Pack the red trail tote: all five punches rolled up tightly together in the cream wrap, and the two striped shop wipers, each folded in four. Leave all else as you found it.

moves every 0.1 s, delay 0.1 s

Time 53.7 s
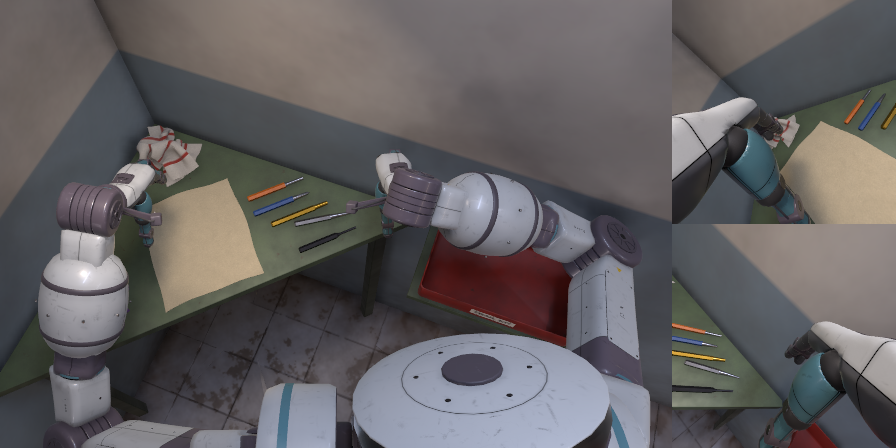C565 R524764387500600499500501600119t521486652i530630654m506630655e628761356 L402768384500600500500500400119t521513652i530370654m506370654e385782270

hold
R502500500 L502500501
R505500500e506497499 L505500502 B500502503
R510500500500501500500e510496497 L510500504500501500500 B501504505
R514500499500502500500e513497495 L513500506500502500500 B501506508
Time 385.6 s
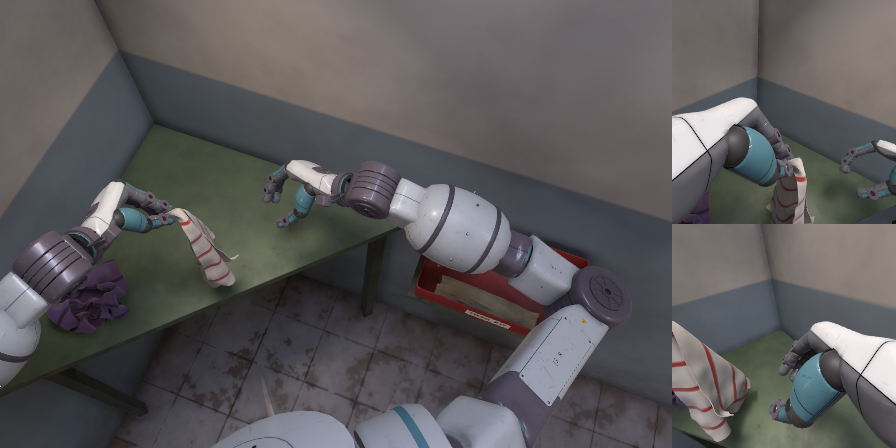C565 R468768384439575473460500591041t522527653i530589654m506589654e614755327 L419735366558578525540500408000t520450653i530438655m506442653e323731247

R499508498498501504500 L500472498498500503500e501482510
R500504499499501502500 L499473498498500504500
L499475499
R500500500 L500480499499500502500
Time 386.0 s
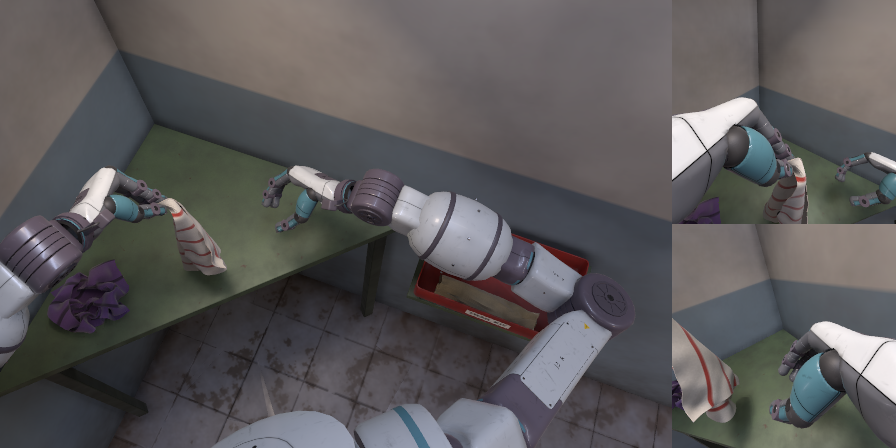C565 R467771383435571472461500592041t522527653i530589654m506589654e616757324 L419722365554581523540500408000t520450653i530438655m506442653e323722252

L500486499
hold
hold
hold
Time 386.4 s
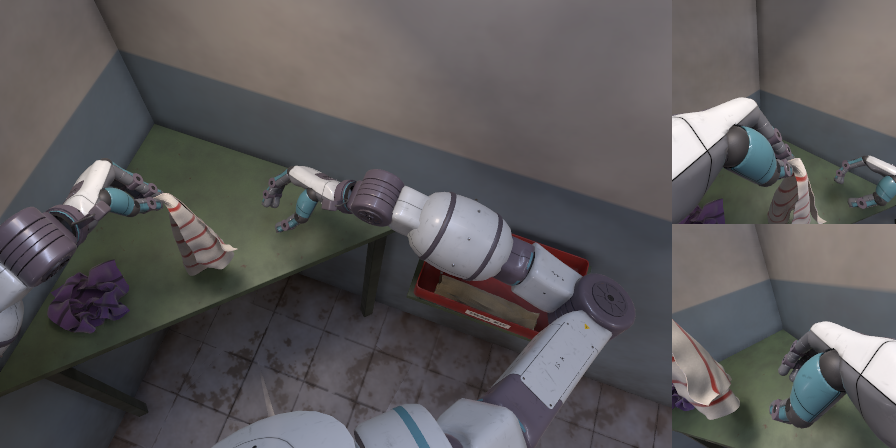C565 R467771383435571472461500592041t522527653i530589654m506589654e616757324 L419719365553582523540500408000t520450653i530438655m506442653e324720253

hold
hold
hold
hold
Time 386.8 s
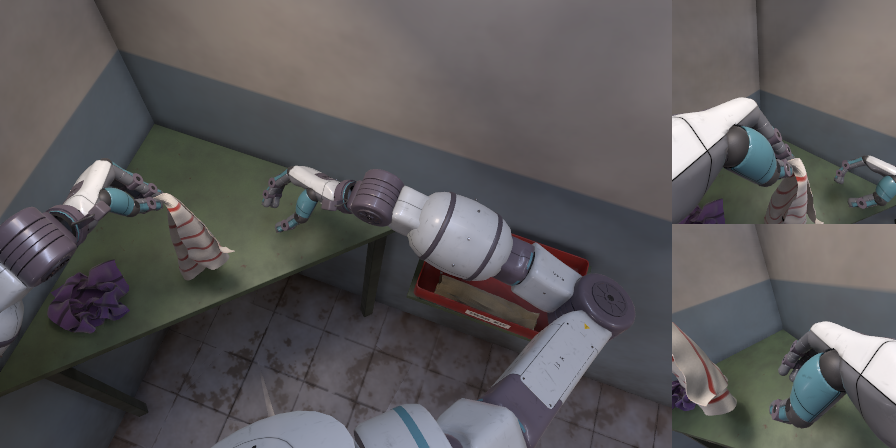C565 R467770383435571472461500592041t522527653i530589654m506589654e616757324 L419719365553582523540500408000t520450653i530438655m506442653e324720253

hold
hold
hold
hold
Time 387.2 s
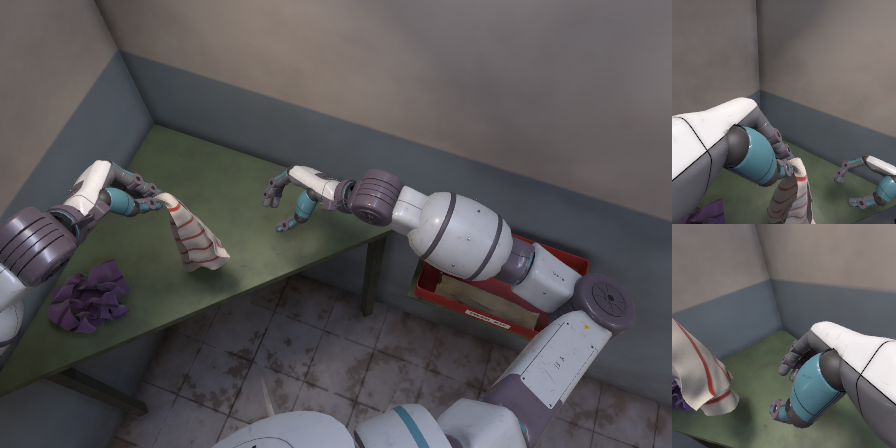C565 R467770383435571472461500592041t522527653i530589654m506589654e616757324 L419719365553582523540500408000t520450653i530438655m506442653e324720253

hold
hold
hold
hold
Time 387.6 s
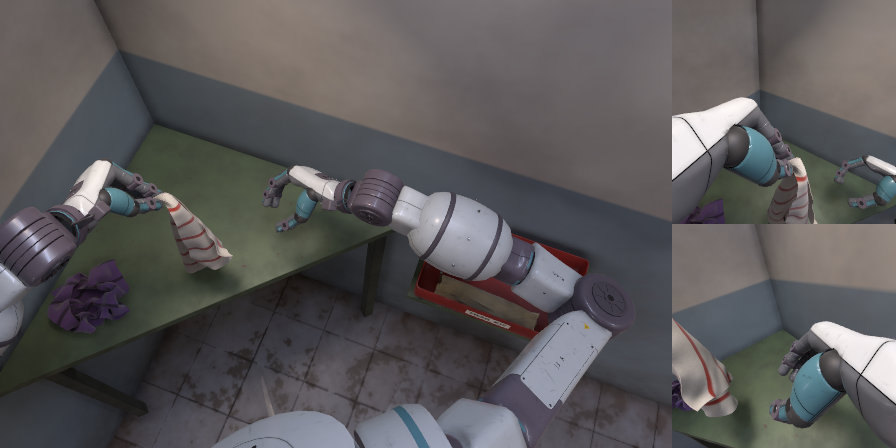C565 R467770383435571472461500592041t522527653i530589654m506589654e616757324 L419719365553582523540500408000t520450653i530438655m506442653e324720253

hold
hold
hold
hold
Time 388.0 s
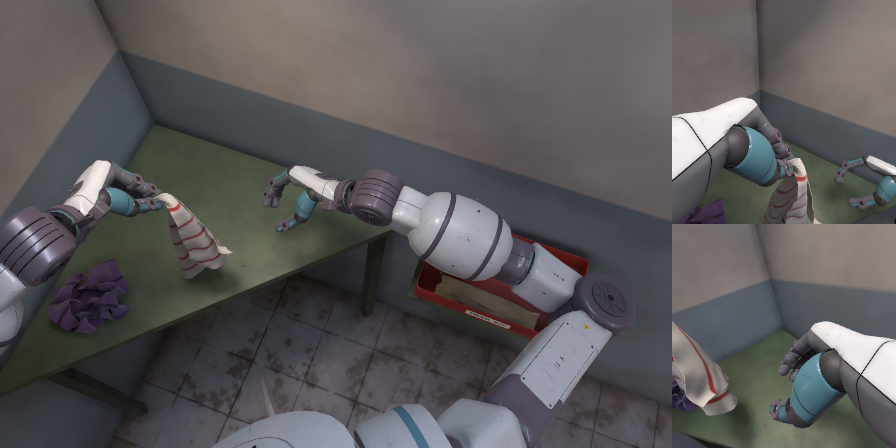C565 R467770383435571472461500592041t522527653i530589654m506589654e616757324 L419719365553582523540500408000t520450653i530438655m506442653e324720253

hold
hold
hold
hold
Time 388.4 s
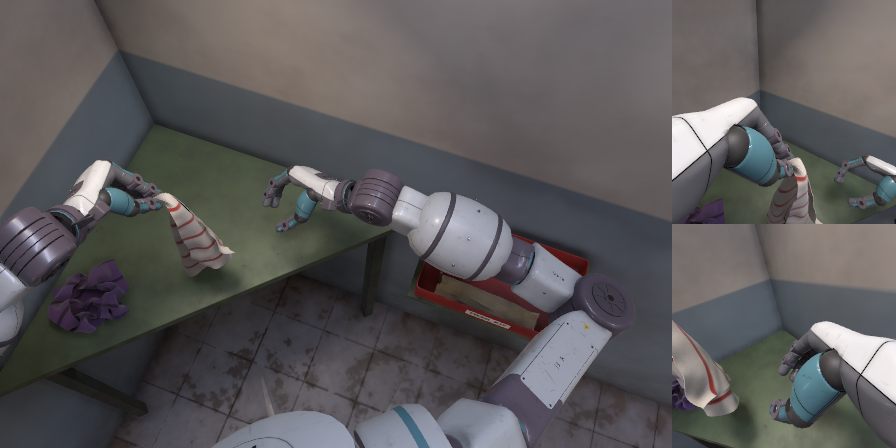C565 R467770383435571472461500592041t522527653i530589654m506589654e616757324 L419719365553582523540500408000t520450653i530438655m506442653e324720253

hold
hold
hold
hold
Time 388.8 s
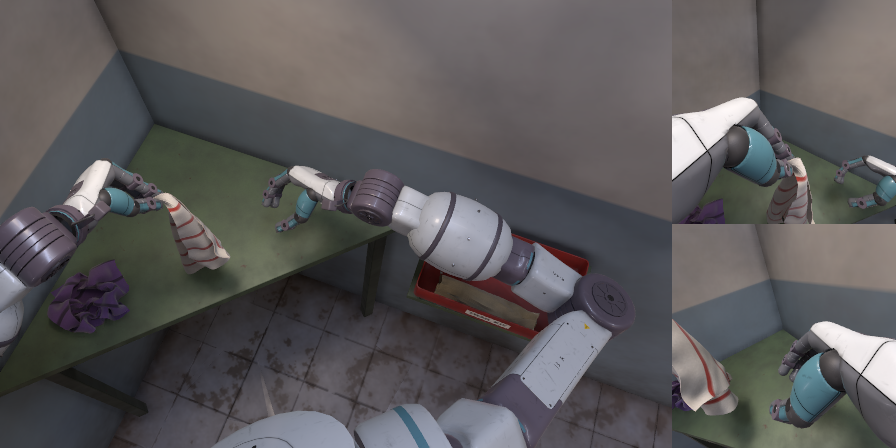C565 R467770383435571472461500592041t522527653i530589654m506589654e616757324 L419719365553582523540500408000t520450653i530438655m506442653e324720253

hold
hold
hold
hold
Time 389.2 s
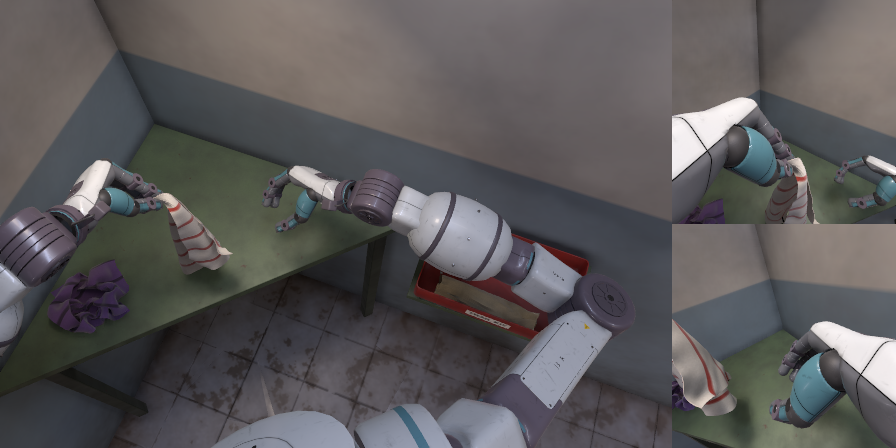C565 R467770383435571472461500592041t522527653i530589654m506589654e616757324 L419719365553582523540500408000t520450653i530438655m506442653e324720253

hold
hold
hold
hold
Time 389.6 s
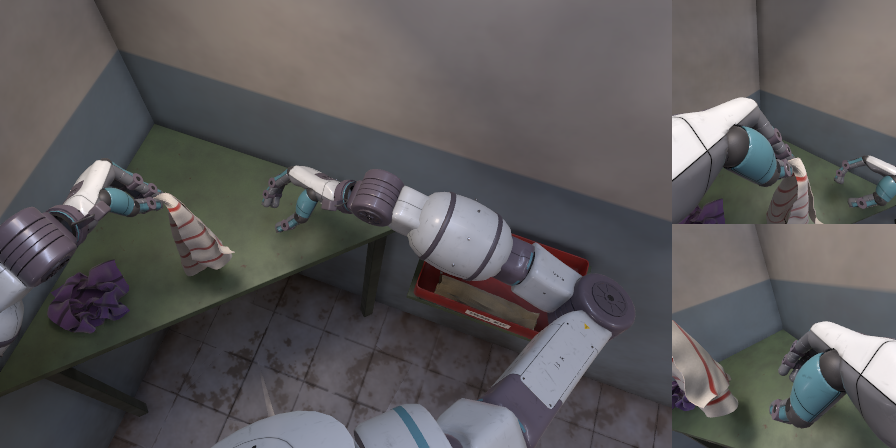C565 R467770383435571472461500592041t522527653i530589654m506589654e616757324 L419719365553582523540500408000t520450653i530438655m506442653e324720253

hold
hold
hold
hold
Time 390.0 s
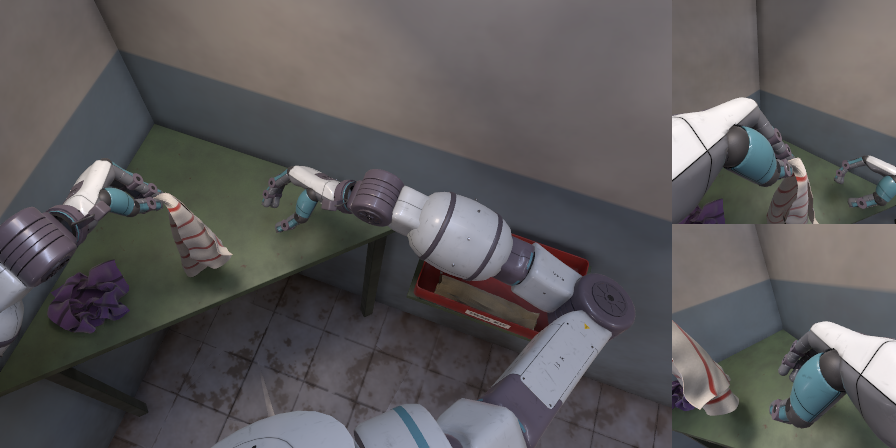C565 R467770383435571472461500592041t522527653i530589654m506589654e616757324 L419719365553582523540500408000t520450653i530438655m506442653e324720253

hold
hold
hold
hold
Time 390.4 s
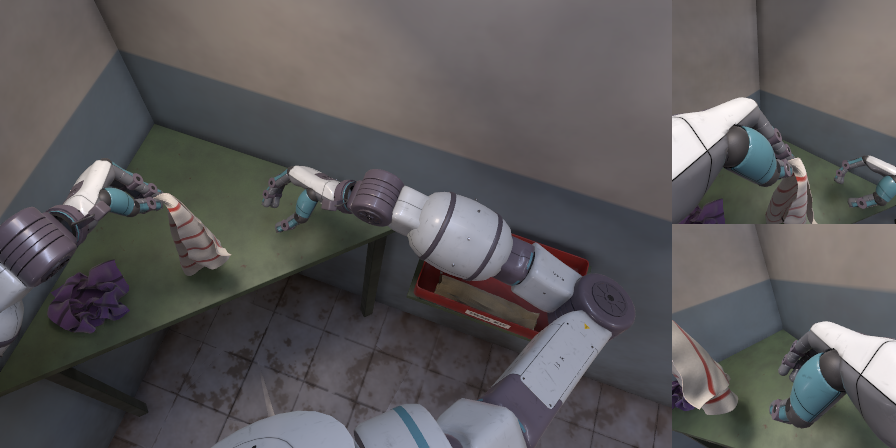C565 R467770383435571472461500592041t522527653i530589654m506589654e616757324 L419719365553582523540500408000t520450653i530438655m506442653e324720253

hold
hold
hold
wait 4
Re503490502
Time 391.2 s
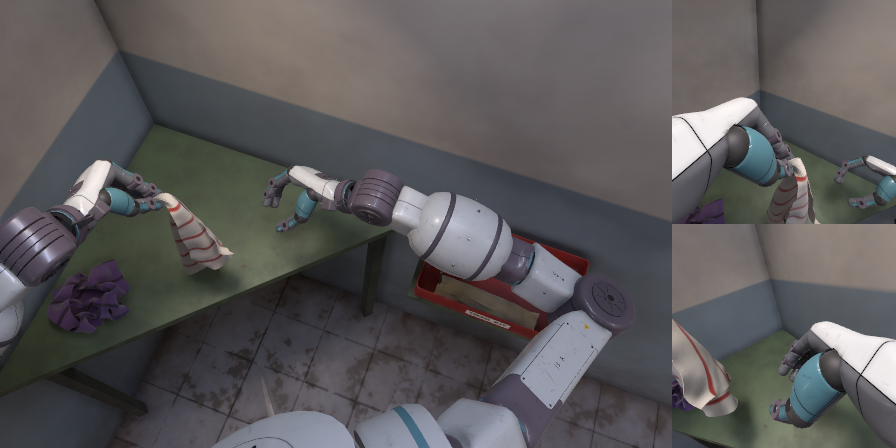C565 R467770383435571472461500592041t522527653i530589654m506589654e616757324 L419719365553582523540500408000t520450653i530438655m506442653e324720253

Re506480505
Re507476505
Re505478505
Re505478504
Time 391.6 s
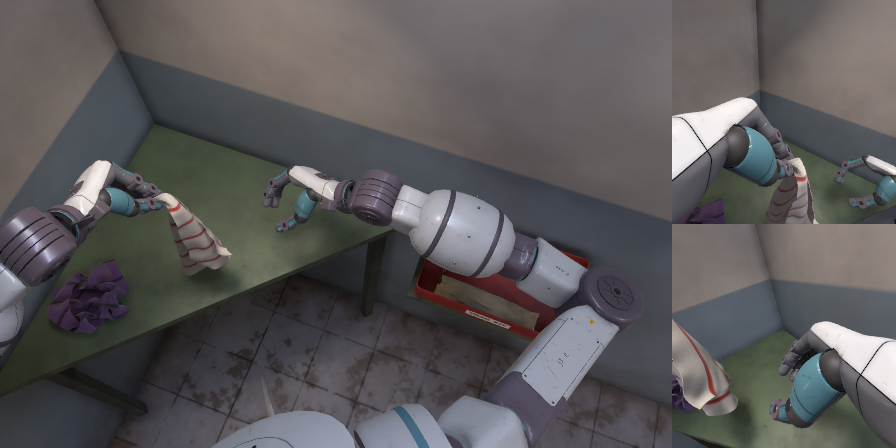C565 R467771383435571472461500592041t522527653i530589654m506589654e617751326 L419719365553582523540500408000t520450653i530438655m506442653e324721253

Re505480504
Re504480504
Re504482503
Re503482503
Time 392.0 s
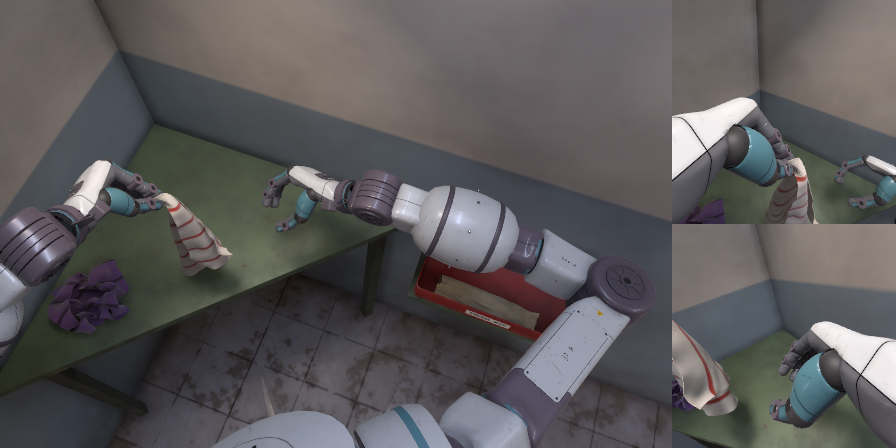C565 R467771383435571472461500592041t522527653i530589654m506589654e619742328 L419719365553582523540500408000t520450653i530438655m506442653e324721253

Re502483503 L500500500
Re502484503
Re502484503
Re501485503
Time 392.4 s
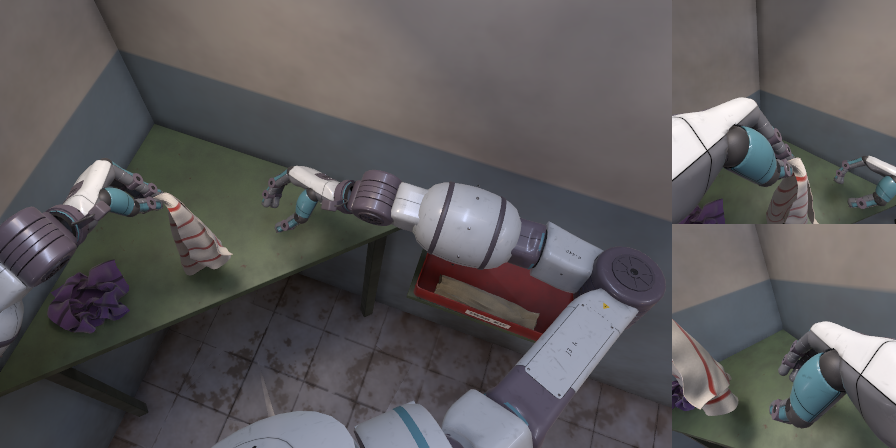C565 R467770383435571472461500592041t522527653i530589654m506589654e620735329 L419719365553582523540500408000t520450653i530438655m506442653e324720253

Re502485502
Re502485502
Re502485502
Re501487502
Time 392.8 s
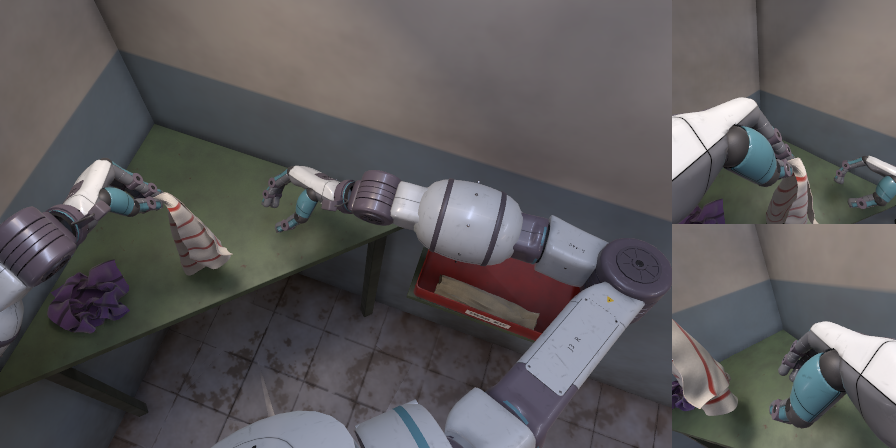C565 R467771383435571472461500592041t522527653i530589654m506589654e621729330 L419719365553582523540500408000t520450653i530438655m506442653e324720253

Re500488502
Re501486502
Re501485502
Re500487502
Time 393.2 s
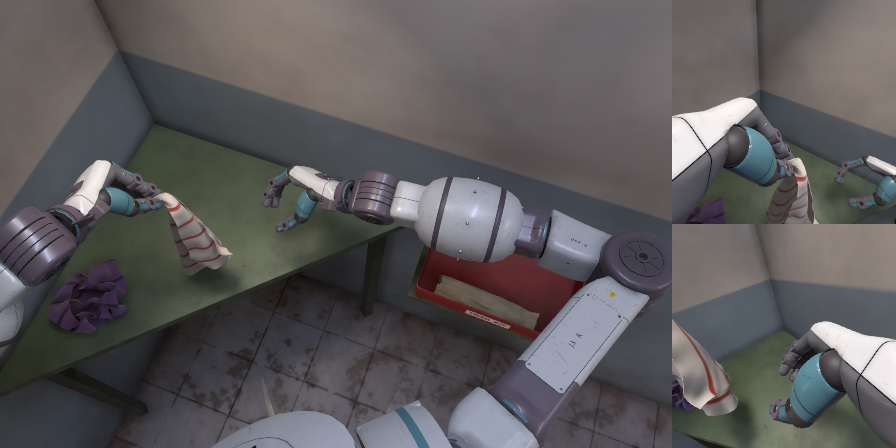C565 R467770383435571473461500592041t522527653i530589654m506589654e620724331 L419719365553582523540500408000t520450653i530438655m506442653e324720253

R500500499e499488502
Re499488502
Re499488502
Re499488502
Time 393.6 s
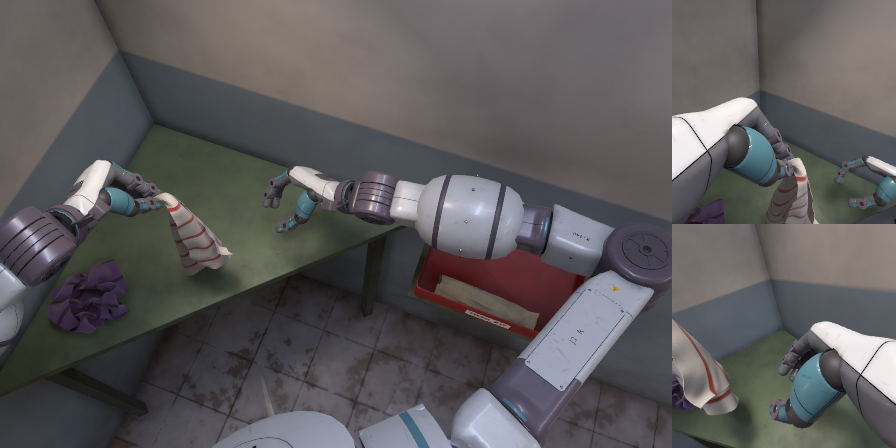C565 R467771383435571473461500592041t522527653i530589654m506589654e620718332 L419719365553582523540500408000t520450653i530438655m506442653e324720253

R500500500499500501500e497485503
Re497485503
hold
hold
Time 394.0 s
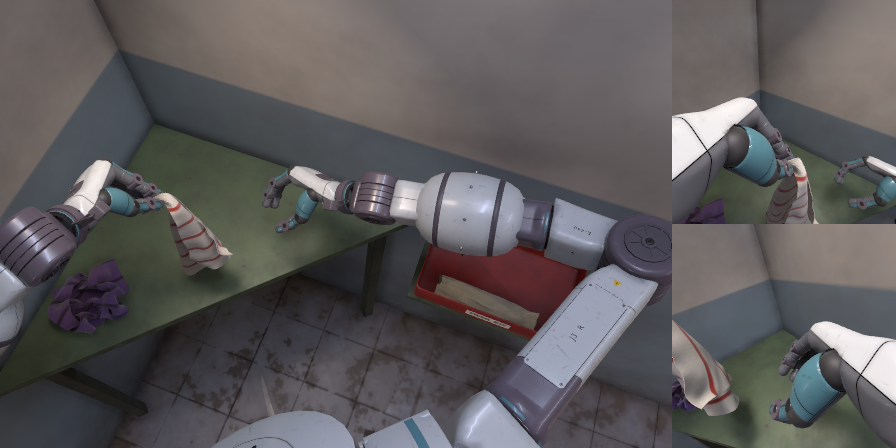C565 R467771383435570472461500592041t522527653i530589654m506589654e620713333 L419719365553582523540500408000t520450653i530438655m506442653e324721253

R500500500
hold
hold
R498500499502501500500t500504500i500498500m500497500 L499501503
R495499499504502501500t500505500i500496500m500495500e499501501 L497501507
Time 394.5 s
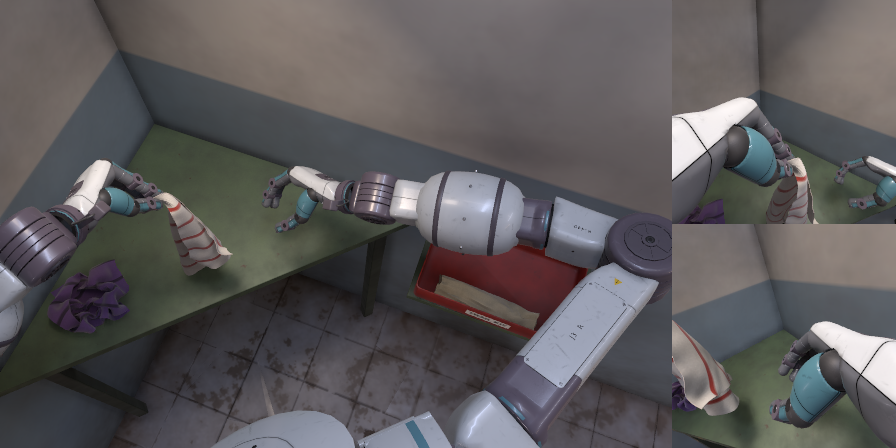C565 R467770383435570472461500592041t522528653i530589654m506589654e619712333 L419719365553582523540500408000t520450653i530438655m506442653e324721254

R492499498506504502500i500496500 L496502511
R490498498507506503500i500499500m500499500 L495502513
R489500497508507503500t500509498i500496499m500498499 L494503514
R489498499509507503500t499500500i500501500m500500501 L494502514
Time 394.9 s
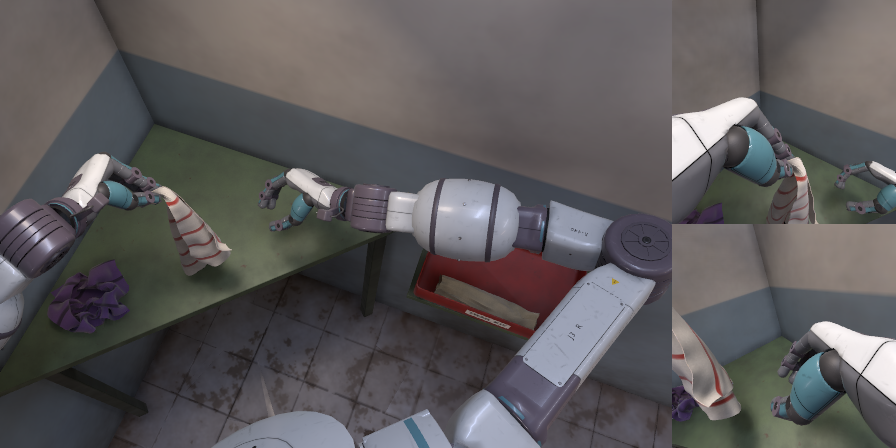C565 R464770383432571481466492594032t522532653i530585654m506584654e619715333 L417720369553582523539500408000t520450653i530438655m506442653e324721255

R489498498509506503500t500504499i500497500m500498500 L494502514
R489498498508506503500t500496501i500500501m500500501 L494503514e502499505
R488498497508507504500 L493503515
R488499498508507504500 L493502515
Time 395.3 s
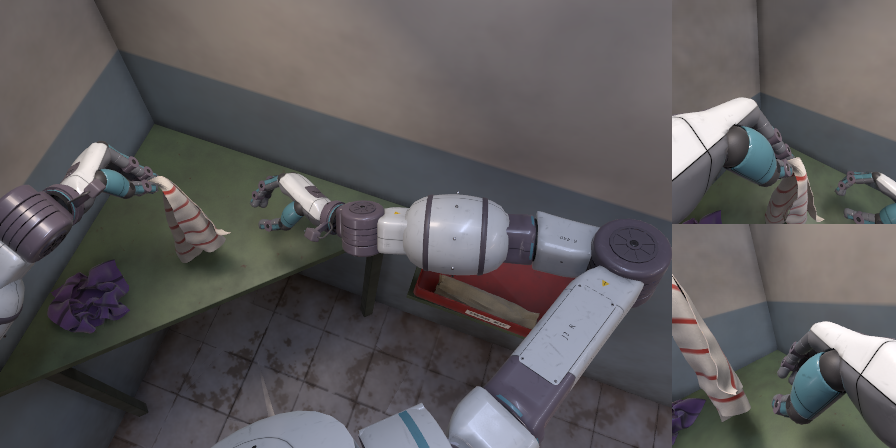C565 R459769383428569496475480595027t522536653i530583654m506583655e617722335 L415721375553582522539499408000t520450653i530438655m506442653e325722257

R488499498509507503500t500499500m500500499 L494502514
R488499498509507503500 L495502514
R488499497509507503500e488516509 L494503514
R488499498508506504500e485513510 L493502514
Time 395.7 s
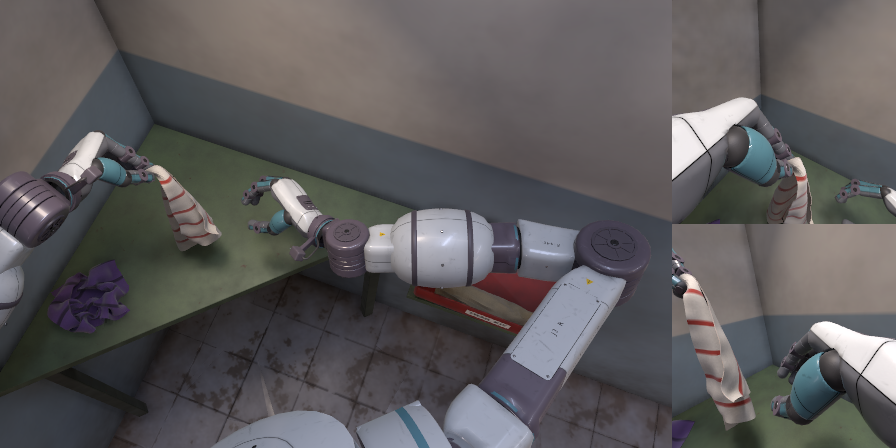C565 R455768383425565512486467594030t521533653i530583655m506583654e613729338 L412722381553582522539500408000t520450653i530438655m506442653e327722260

R488499498508506504500e485515510 L493502514
R488500498508506503500 L494503515
R488500498509507503500 L495503515
R488499498509507503500 L495502515
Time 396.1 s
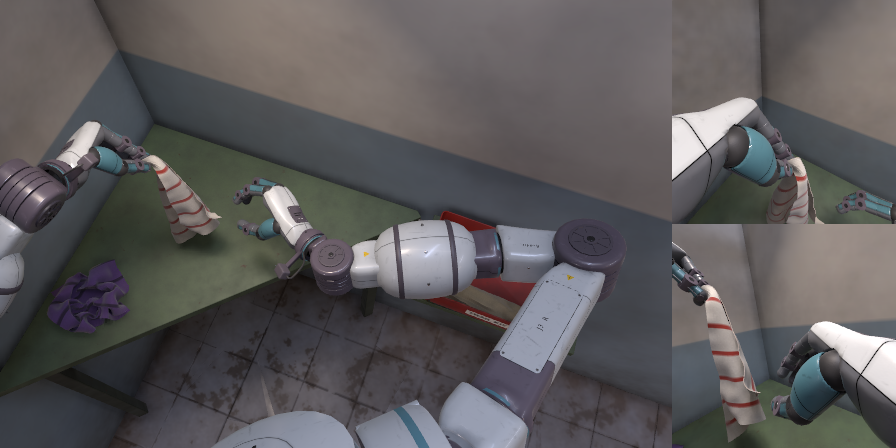C565 R450768382424560526496456590030t521533653i530583655m506583654e607735342 L410723387553582522539499408000t520450653i530438655m506442653e328723263

R488500498508507503500 L494502514
R488499498508507503500 L493502513
R490499499507506503500 L495502511e502497504
R493500498505504502500 L496502508e502497503
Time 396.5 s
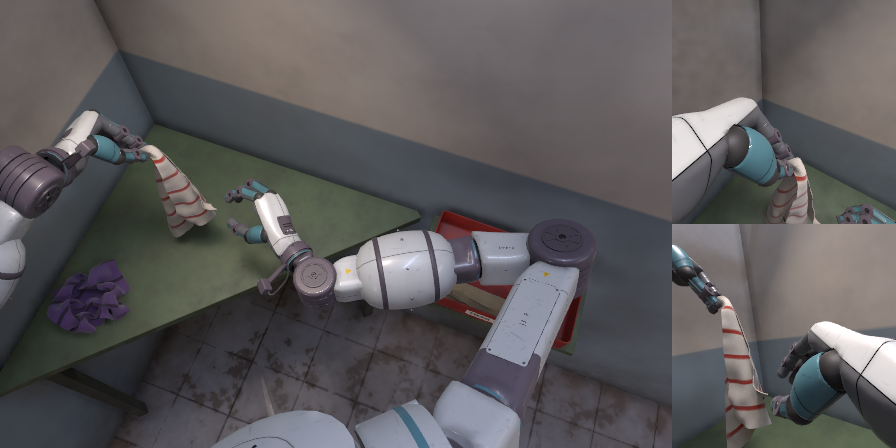C565 R445767382425552540507446584030t521533653i530583655m506583654e599743345 L407723393553582522539499408000t520450653i530438655m506442653e330724266

L499500504
R499501499 L500500501
hold
hold
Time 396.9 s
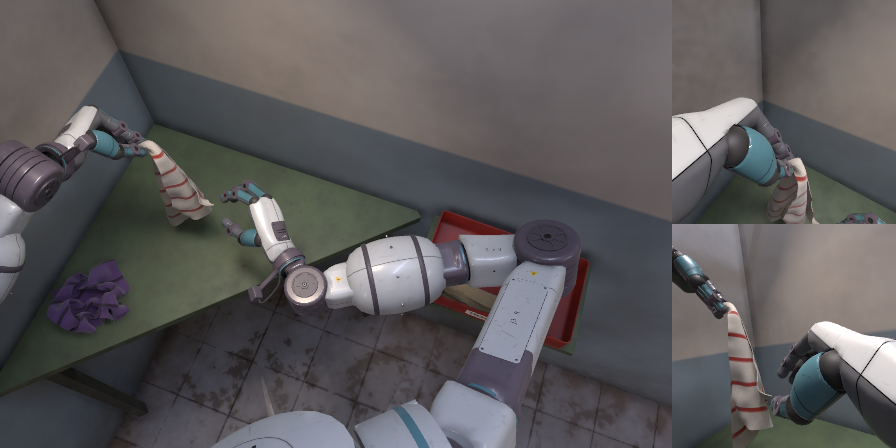C565 R443767382425549545511442581030t521533653i530583655m506583654e595746347 L406724395553582522539500408000t520450653i530438655m506442653e330723266

R500500501 L499500500500500501500
hold
R500500501
R500500501
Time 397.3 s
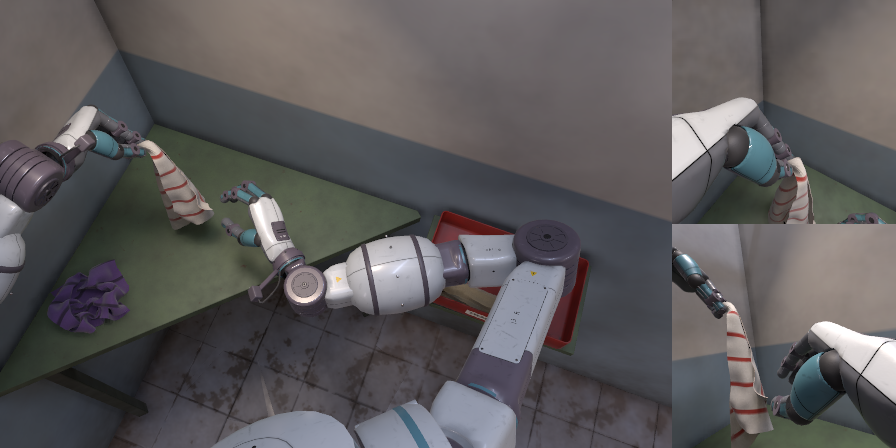C565 R443767382425549545511443581030t521533653i530583655m506583654e595746347 L406724395552582523540500408000t520450653i530438655m506442653e330723266

hold
hold
hold
hold
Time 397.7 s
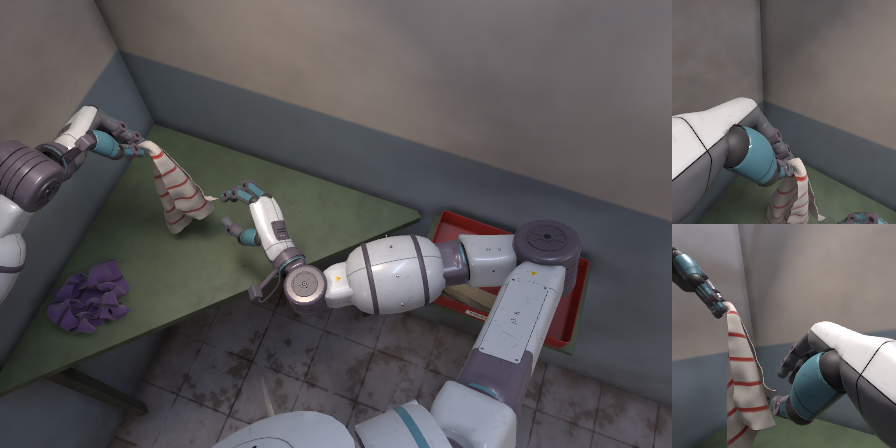C565 R443767382425549545511443581030t521533653i530583655m506583654e595746347 L406724395552582523539500408000t520450653i530438655m506442653e330723266

hold
hold
hold
hold
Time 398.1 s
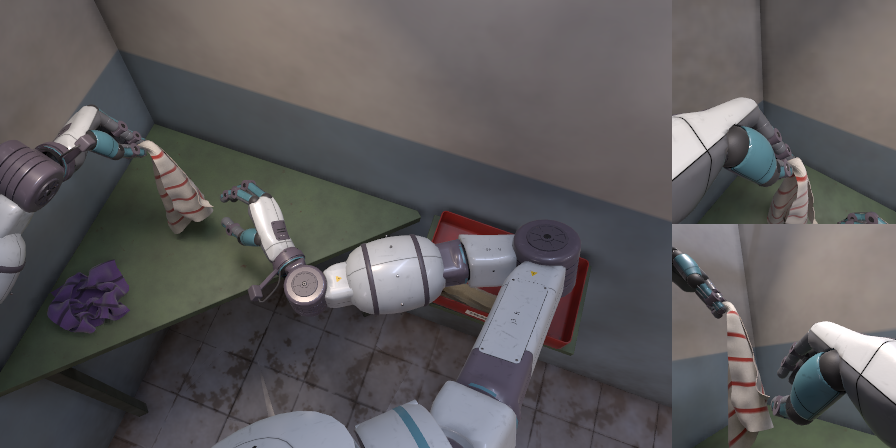C565 R443767382425549545511443581030t521533653i530583655m506583654e595746347 L406724395552582523539500408000t520450653i530438655m506442653e330723266

hold
hold
hold
hold
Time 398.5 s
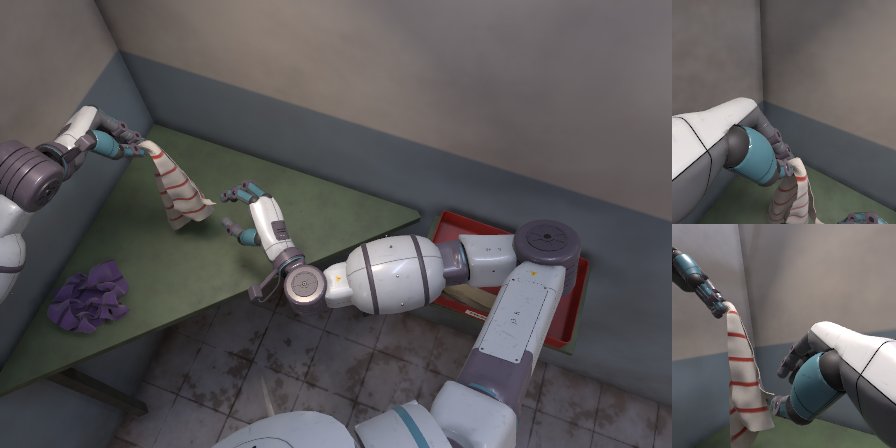C565 R443767382425549545511443581030t521533653i530583655m506583654e595746347 L406724395552582523539500408000t520450653i530438655m506442653e330723266

hold
hold
hold
hold
